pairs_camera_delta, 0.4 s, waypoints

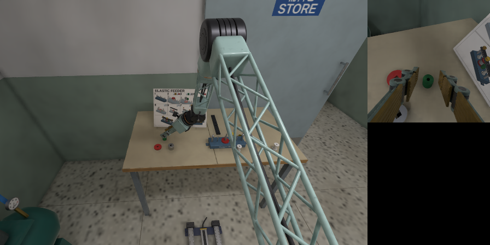R -127 72 1173, -62 38 69, 44 -56 70, 50. Camera 1670, 0 -78 -63

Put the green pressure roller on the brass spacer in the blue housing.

position x=-10 y=+21 z=+25 rotation rx=+0.0 ry=+0.7 rz=+0.4
